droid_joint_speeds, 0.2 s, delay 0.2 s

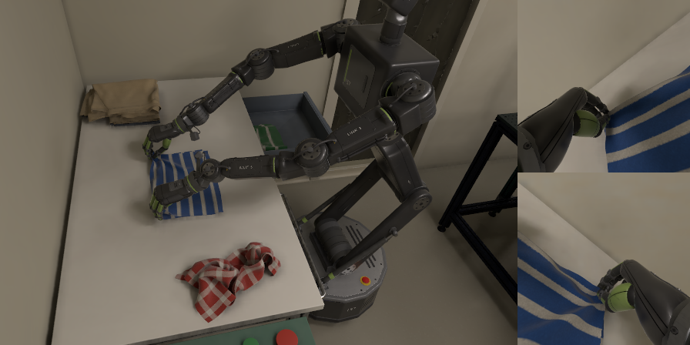R joints 70 13 -100 38 26 -24 76, 751 -160 828, 34 0 -94, 94 1 34, 0, tips 18 46 121, 22 59 125, 5 57 125, -13 52 122, -28 54 109. L joints 63 5 -72 31 15 -28 59, 754 113 828, 34 0 -94, -94 0 -34, 0, tips 19 -51 120, 22 -62 127, 4 -48 121, -13 -51 122, -28 -53 110. Torso joints 448. Base. Camera 749 996 1759, -25 -71 -66, -96 27 6

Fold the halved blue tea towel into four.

[0.00, 0.02, 0.00, 0.03, -0.02, -0.01, 0.01, 1.00, 0.000, 0.000, 0.000, 0.000, 0.000, 0.000, 0.000, 0.000, 0.000, 0.000, 0.000, 0.000, 0.000, 0.000, 0.000, -0.02, 0.06, 0.00, 0.13, -0.02, -0.07, 0.03, 1.00, 0.000, 0.000, 0.000, 0.000, 0.000, 0.000, 0.000, 0.000, 0.000, 0.000, 0.000, 0.000, 0.000, 0.000, 0.000, 0.000, 0.000, 0.000, 0.00]
